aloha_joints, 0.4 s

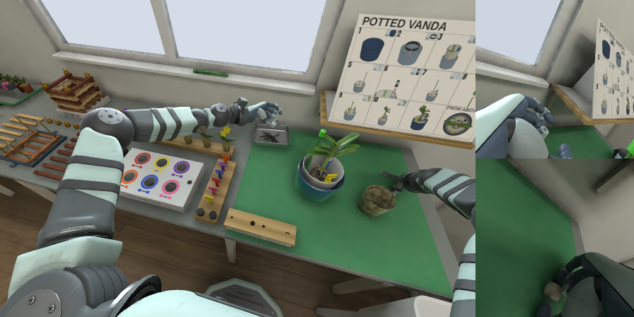R joints 99 32 15 54 16 -5 -12, 634 -472 800, 0 0 -100, 86 -51 0, 22, tips 13 15 91, 13 64 91, 5 36 62, -8 34 55. L joints 100 31 54 77 -20 -15 3, 637 7 1041, -12 -96 -26, -99 12 0, 21, tips 14 -16 90, 14 -62 92, 5 -37 63, -8 -34 56. Torso joints 718. Base. Head 15 51. Camera 128 19 1445, 60 16 -78, 25 -97 0
[1.743, 0.544, 0.948, 1.341, -0.344, -0.255, 0.058, 0.26, 0.014, -0.016, 0.090, 0.014, -0.062, 0.092, 0.005, -0.037, 0.063, -0.008, -0.034, 0.056, 1.729, 0.554, 0.257, 0.947, 0.283, -0.082, -0.213, 0.27, 0.013, 0.015, 0.091, 0.013, 0.064, 0.091, 0.005, 0.036, 0.062, -0.008, 0.034, 0.055, 0.718, 0.000, 0.000, 0.000, 0.255, 0.895]

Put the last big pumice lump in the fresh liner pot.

[1.745, 0.545, 0.948, 1.344, -0.343, -0.253, 0.058, 0.26, 0.014, -0.015, 0.090, 0.014, -0.062, 0.091, 0.005, -0.037, 0.063, -0.008, -0.034, 0.055, 1.742, 0.553, 0.253, 0.973, 0.293, -0.075, -0.212, 0.18, 0.014, 0.021, 0.090, 0.015, 0.058, 0.091, 0.005, 0.037, 0.061, -0.008, 0.034, 0.055, 0.718, 0.000, 0.000, 0.000, 0.254, 0.895]
